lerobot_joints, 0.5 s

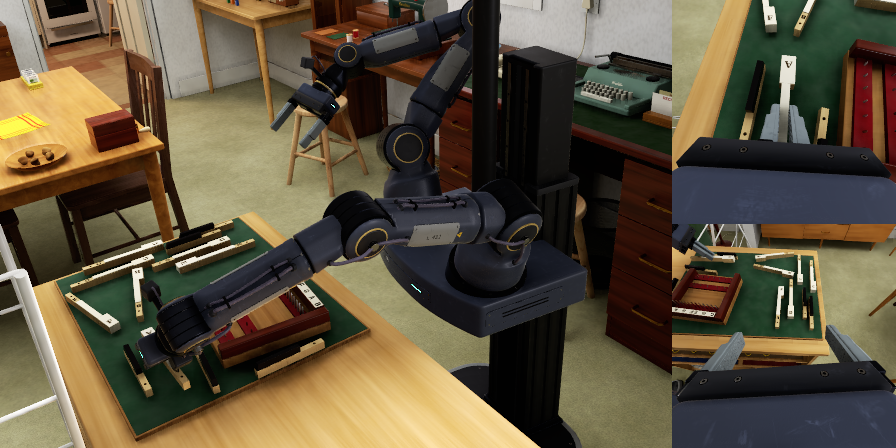R joints 13 -44 -14 137 13 37 119, 298 -309 246, 80 14 -59, 24 -97 9, 110. L joints 2 71 -6 33 33 72 87, 715 95 53, 14 -70 -70, -98 -20 0, 11. Torso joints 461. Base. Camera 768 1170 844, -31 -82 -48, -91 40 -9
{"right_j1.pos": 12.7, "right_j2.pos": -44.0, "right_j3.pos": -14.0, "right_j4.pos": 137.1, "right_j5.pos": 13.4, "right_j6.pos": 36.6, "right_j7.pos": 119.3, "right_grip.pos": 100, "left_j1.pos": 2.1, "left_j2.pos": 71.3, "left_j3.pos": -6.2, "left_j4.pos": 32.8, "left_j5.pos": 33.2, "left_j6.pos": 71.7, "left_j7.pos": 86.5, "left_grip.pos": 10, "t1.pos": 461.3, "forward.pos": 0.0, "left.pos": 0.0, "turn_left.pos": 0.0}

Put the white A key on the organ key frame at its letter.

{"right_j1.pos": 12.7, "right_j2.pos": -44.0, "right_j3.pos": -14.0, "right_j4.pos": 137.0, "right_j5.pos": 13.4, "right_j6.pos": 36.6, "right_j7.pos": 119.3, "right_grip.pos": 100, "left_j1.pos": -2.6, "left_j2.pos": 52.6, "left_j3.pos": -7.3, "left_j4.pos": 61.3, "left_j5.pos": 36.2, "left_j6.pos": 52.9, "left_j7.pos": 91.8, "left_grip.pos": 0, "t1.pos": 461.2, "forward.pos": 0.0, "left.pos": 0.0, "turn_left.pos": 0.0}
